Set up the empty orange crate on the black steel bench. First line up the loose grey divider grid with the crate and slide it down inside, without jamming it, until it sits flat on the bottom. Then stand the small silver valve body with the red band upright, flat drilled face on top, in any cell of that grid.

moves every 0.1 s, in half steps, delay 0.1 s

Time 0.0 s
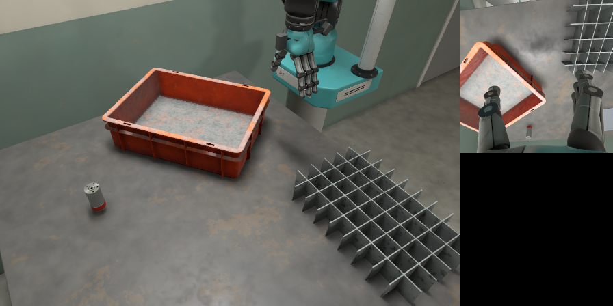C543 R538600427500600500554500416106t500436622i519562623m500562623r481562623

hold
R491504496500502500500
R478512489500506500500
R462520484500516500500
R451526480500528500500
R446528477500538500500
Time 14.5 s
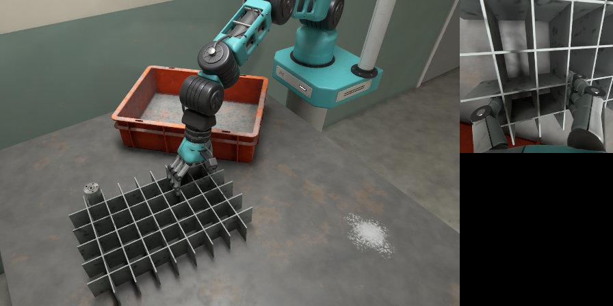C543 R479651391486596476416476451081t500449622i519545623m500545623r481544623

R512498500498506502500
R527500489498510500500
R536498485498516500500
R548498477500520502500
R555498472500524502500
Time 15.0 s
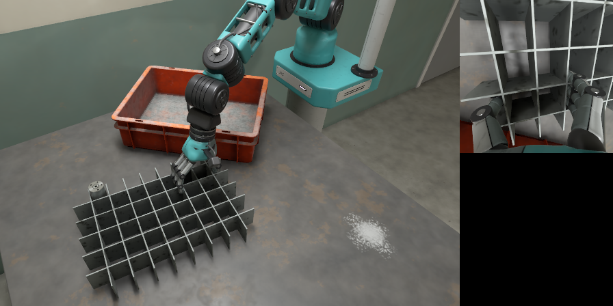C543 R483651391485596477413476458081t500449622i519545623m500545623r481544623

R560498467500526502500
R558500467500526500500
R557498473498520500500
R557498483498514502500
R558496498500508502500
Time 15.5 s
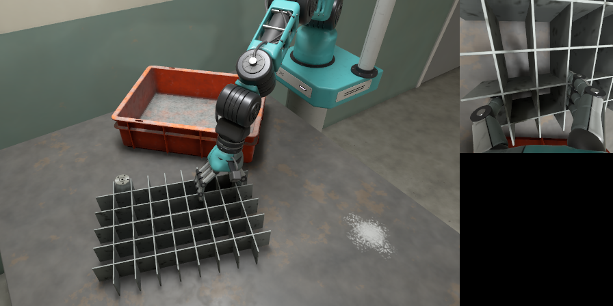C543 R497651383480596481406476477081t500449622i519545623m500545623r481544623

R558498506
R555498511
R557498512
R557500512
R559498512
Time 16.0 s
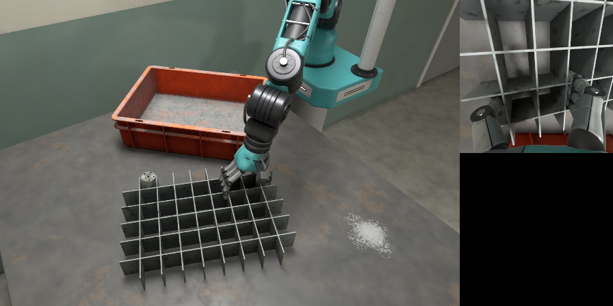C543 R512651384479596482405476480081t500449622i519545623m500545623r481544623

R557498512
R557498512
R557500512
R557498512
R557498512
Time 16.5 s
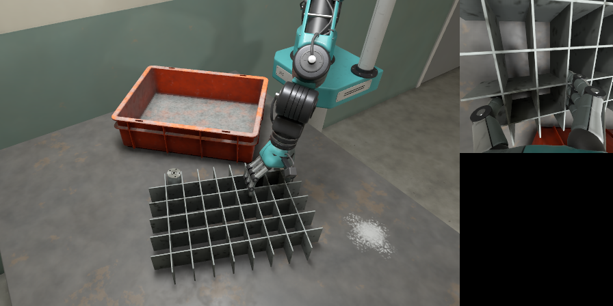C543 R527651387479596482405476480081t500449622i519545623m500545623r481544623

R557498512
R555498509
R549498510
R539498508
R527498506
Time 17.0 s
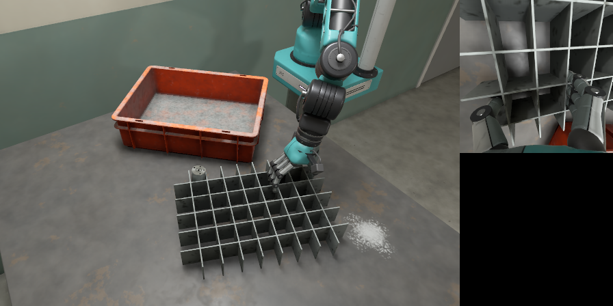C543 R541651390479596482405476480081t500449622i519545623m500545623r481544623

hold
R502498500
hold
R498498500
hold
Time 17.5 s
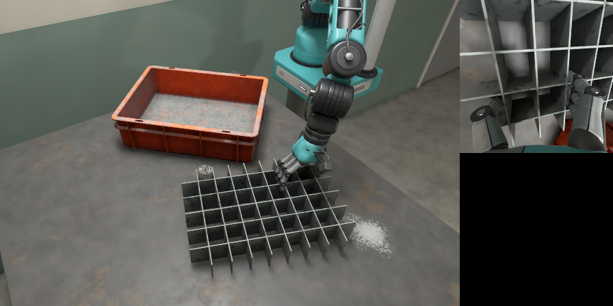C543 R544651391479596482405476480081t500449622i519545623m500545623r481544623

hold
hold
R499486496
R499472494
R499452494
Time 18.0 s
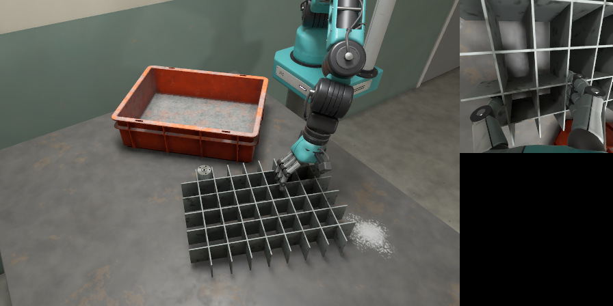C543 R544650391480596482405476480081t500449622i519545623m500545623r481544623

R498436498
R498412498
R498396502
R493390515498502502500
R483398533498504502500
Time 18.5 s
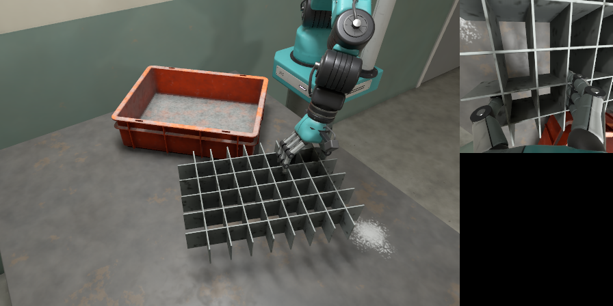C543 R544632390480596482405476480081t500449622i519545623m500545623r481544623

R470424559500510502500
R456454583500514502500
R451478598500514502500
R449492602498514502500
R450498602498516502500
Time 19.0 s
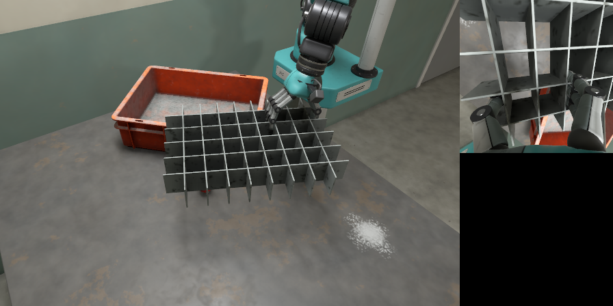C543 R535615407478596483404476489081t500449622i519545623m500545623r481544623

R449498602500516502500
R449498602500516500500
R449498602500516500500
R449498602500516502500
R449498602500514502500
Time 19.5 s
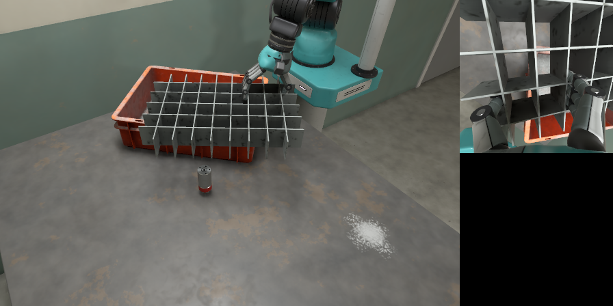C543 R522615433476596486403476502081t500449622i519545623m500545623r481544623

R449498602498514502500
R451498600498516502500
R454502593500512502500
R458508583500510502500
R469514561
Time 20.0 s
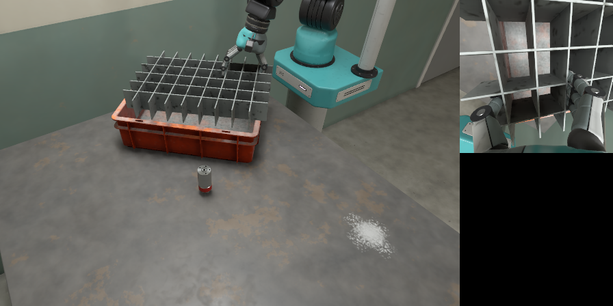C543 R509615459474596488404476515081t500449622i519545623m500545623r481544623

R482516537
R492512517
hold
R500500500502500502500
hold
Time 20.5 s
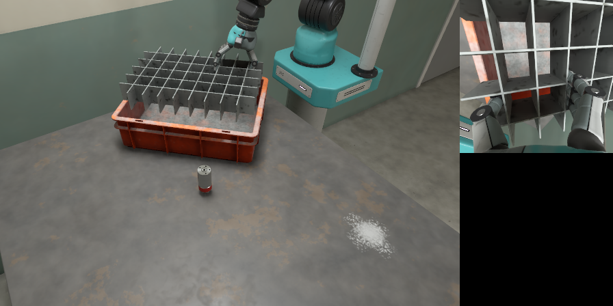C543 R504619469474596488404476517081t500449622i519545623m500545623r481544623

R500498498
hold
R500506500497500504500
R500516502495498503500
R500522502
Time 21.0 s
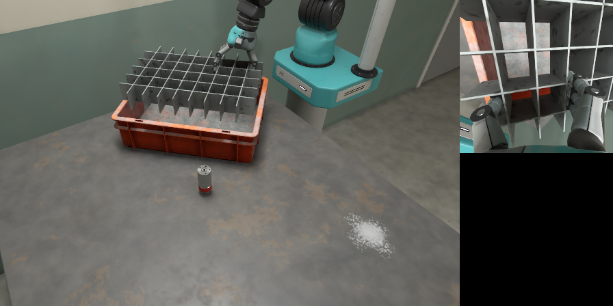C543 R504619469473596489405475517081t500449622i519545623m500545623r481544623

R500526502
R500530502
R500536500
R500546500
R500554500
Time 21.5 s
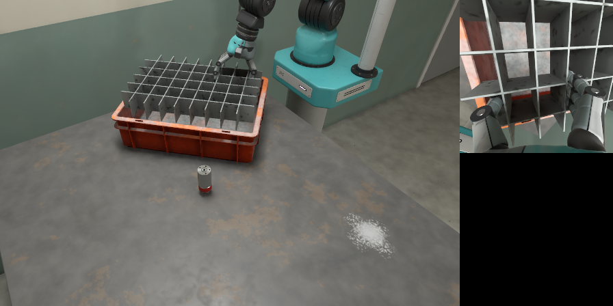C543 R504627469473596487404475516081t500449622i519545623m500545623r481544623

R500558500
R502558500
R502558500
R500554500
R500544502
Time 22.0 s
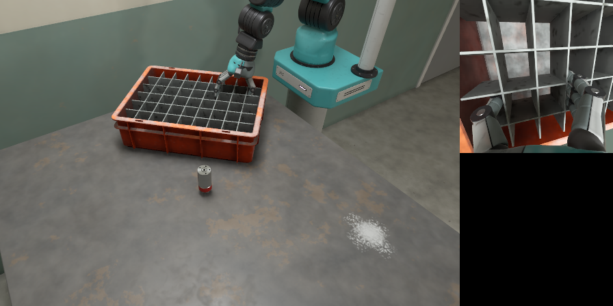C543 R504642469473596487404475516081t500449622i519545623m500545623r481544623

R502532502
R502520500
R500514500
hold
hold
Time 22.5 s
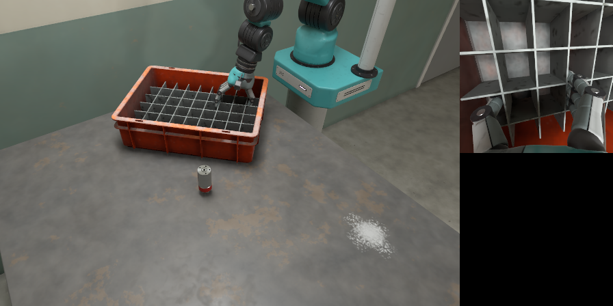C543 R504650469473596487404475516081t500449622i519545623m500545623r481544623

hold
R500502500
R500506498t500522501i500490500m500490500r500490500
Rt500508501i500497500m500497500r500497500
R500502500t500499500i500501500m500501500r500501500
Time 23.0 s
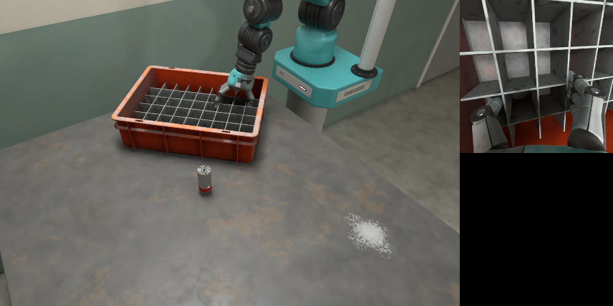C543 R504651469473595487405475516081t500449622i519546623m500545623r481544623

hold
Rt500499500
Ri500501500m500501500r500501500
Rt500497500i500503500m500503500r500503500
Rt500495500i500507500m500507500r500508500
Rt500495500i500509500m500507500r500509500
Rt500498500i500506500r500506500
Rt500501500i500502500
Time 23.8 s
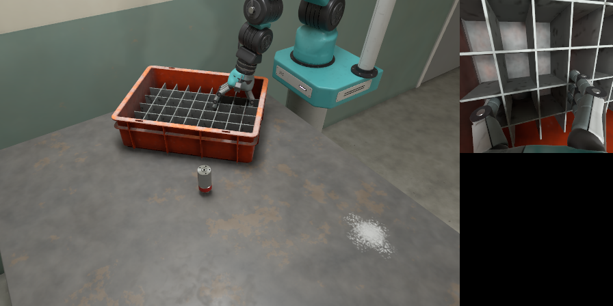C543 R504651469473595487405475516096t500442621i519556623m500553623r481554623

Ri500499500
R500498500
R500484500
R500466500
R500440498
R499420496
R495404485501500496500
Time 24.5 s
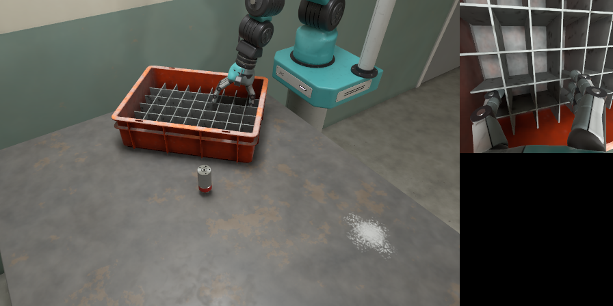C543 R504645469473595487405475516095t500444621i519555623m500554623r481554623

R492402470503500495500t500502500i500499500m500498500r500498500
R487418444504500493500t500506500i500495500m500494500r500494500
R482442419504498491500t500509500i500492500m500491500r500491500
R477470401504498491500t500511500i500490500m500489500r500489500
R475488395504500491500t500509500i500489500m500489500r500489500
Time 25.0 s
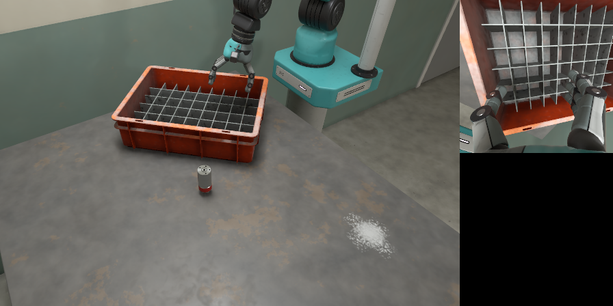C543 R502623458478597489403479516086t500448621i519550623m500549623r481549623

R475500391504500491500t500507500i500489500m500489500r500488500
R475502391504498491500t500506500i500488500m500489500r500488500
R475502391502498490500t500506500i500489500m500495500r500495500
R473500390502500490500t500508500i500495500m500495500r500495500
R473500392504500491500t500509500i500496500m500496500r500497500
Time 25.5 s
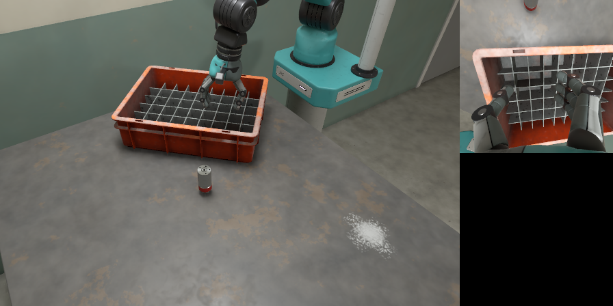C543 R496621430486599492402488514061t500458622i519534623m500534623r481534623

R475504391504498493500t500499500i500499500m500499500r500498500
R475510393502498492500t500508499i500493499m500493499r500493499
R474520397502500492500t500502500i500499500m500499500r500499500
R477538414502500492500t500505500
R482556429501498494500
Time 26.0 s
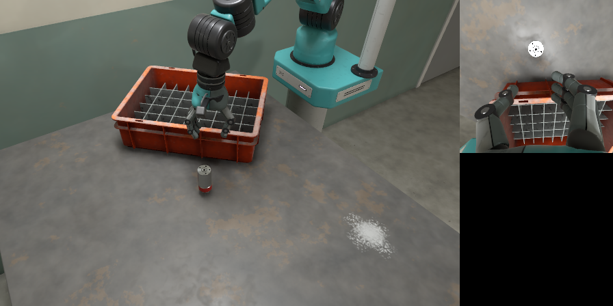C543 R489623403495600496401495513048t500466621i519528623m500529623r481529623

R485554456
R492546478
R495522493
hold
R498500500
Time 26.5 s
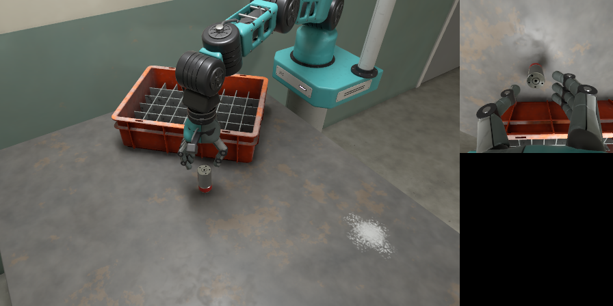C543 R487635393498600497401498512048t500468622i519530623m500530623r481530623

R500500500
R500502500
R500510502
R501522504
R502530502
R500534500t500501500i500498500m500499500r500499500
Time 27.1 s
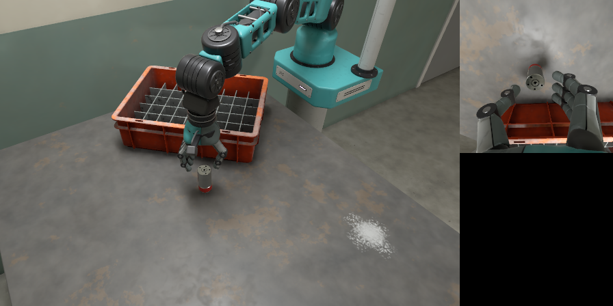C543 R487637393497600496401498512047t500468622i519530623m500530623r481530623

R500532500i500499500m500500501r500500501
R500524500t500505500i500498500m500498500r500498500
R500512500t500501500m500499500r500499500
Ri500499500
Rt500506499i500496499m500496499r500496499
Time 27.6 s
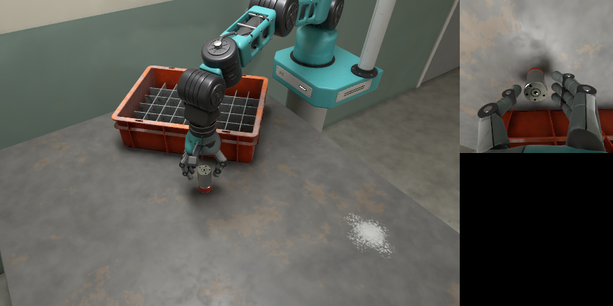C543 R487644393497600496401498512044t500470622i519529623m500529623r481529623

Rt500501500i500499500m500499500r500499500
Rt500504500i500496500m500496500r500496500
Rt500506500i500493500m500494500r500494500
Rt500509500i500490500m500490500r500490500
Rt500511500i500489500m500489500r500489500
Rt500506500i500490500m500498500r500489500
Rt500504499i500500499m500497499r500501500
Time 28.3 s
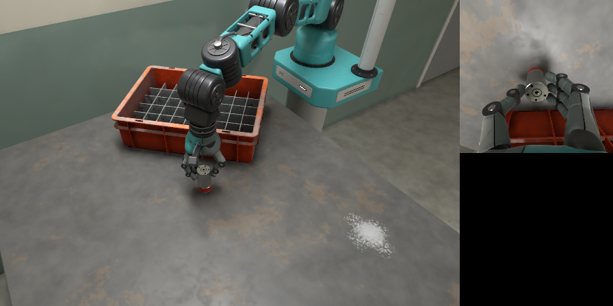C543 R487644393497600496401498512030t500477622i519518623m500522624r481519623

Rt500509496i500500498m500493497r500501498
Rt500514495i500498498m500489497r500499498
Rt500513495
Rt500514495i500495499m500485496r500495499
Rm500483496
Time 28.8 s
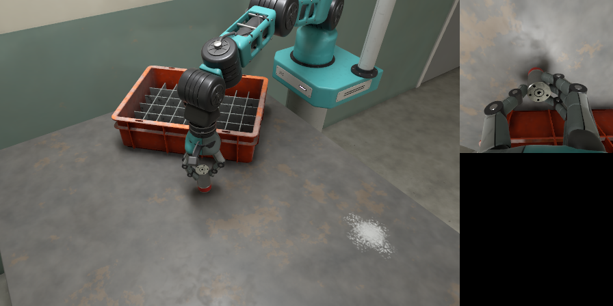C543 R487644393497600496401498512029t500481621i519514622m500524624r481516622

hold
R500498500
R502484502
R503464505
R506432509
R507408518
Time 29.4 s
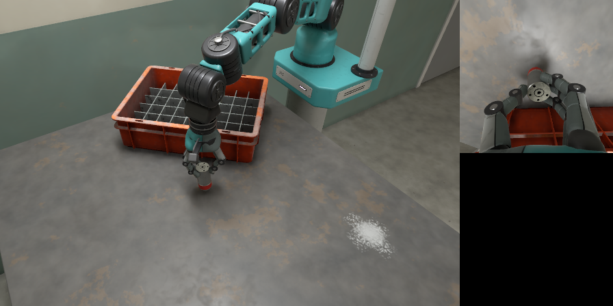C543 R487641394497600496401498512028t500481621i519513622m500524624r481515622

R510392531500500502500
R513396548502500502500
R515408566502500502500
R515428587502502502500
R516454603502500502500
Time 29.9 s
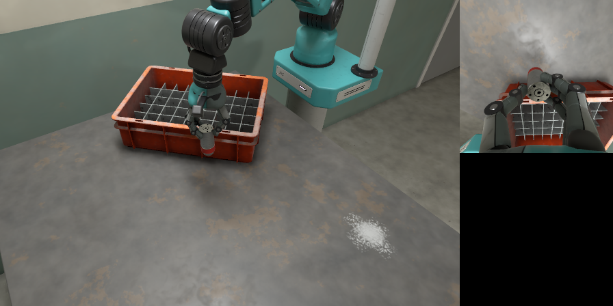C543 R490617404496600497401496512028t500481621i519513622m500524624r481515622

R516478611502500502500
R515494615502500502500
R517504614502500502500
R512536590502500502500
R508568559
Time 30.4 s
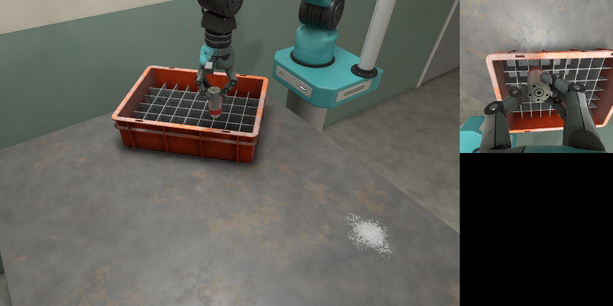C543 R494611432493600497401494513028t500481621i519513622m500524624r481515622

R505574527502500500500
R502556509
R500530500
R500510500
hold
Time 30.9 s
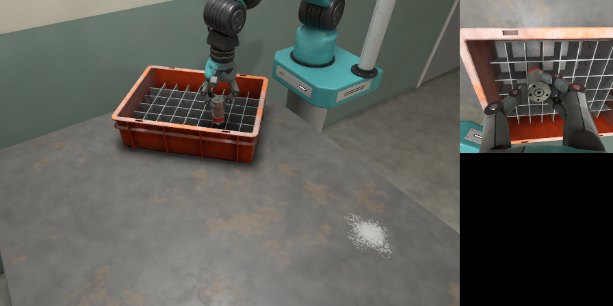C543 R495626439492600498401493513028t500481621i519513622m500524624r481515622

hold
R502508498500500502500t500513496m500483495
R502518498501500504500
R502526498
R502532500
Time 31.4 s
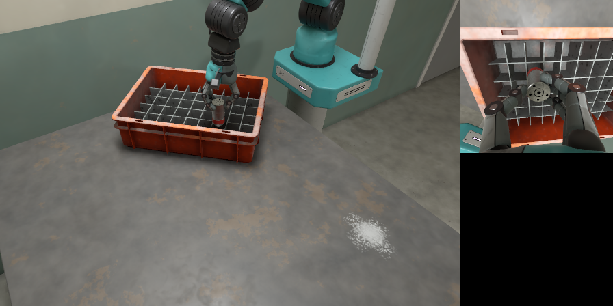C543 R495628439491600498401491513028t500481621i519513622m500524624r481515622

R500540500
R500544500
R500542500
R500536500
R500526500
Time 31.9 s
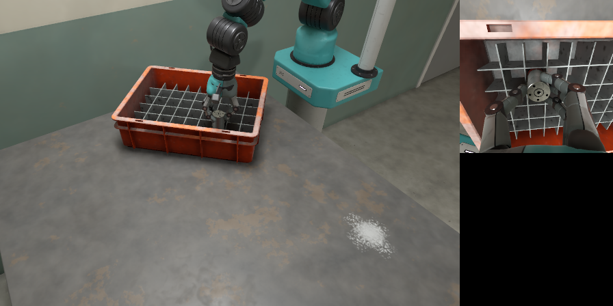C543 R495638439491600499401491513028t500481621i519512622m500524624r481515622

R500516500
hold
hold
hold
R500502500t500510497i500499500m500487496r500498500
Rt500503499m500495499r500499500
